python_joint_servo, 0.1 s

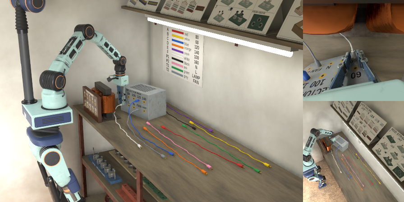R joints -32 46 -9 88 8 44 5, 540 247 76, 3 0 -100, -26 96 -1, 24. Torso joints 422. Base. Camera -508 -2234 966, 43 85 -31, 89 -46 -1
arm.servo_j([-0.561, 0.803, -0.152, 1.541, 0.139, 0.777, 0.093])
arm.gripper.move(0.024)
torso.move(0.422)
base.move(0.000, 0.000, 0.000)

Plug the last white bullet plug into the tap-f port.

arm.servo_j([-0.565, 0.732, -0.161, 1.570, 0.132, 0.818, 0.104])
arm.gripper.move(0.025)
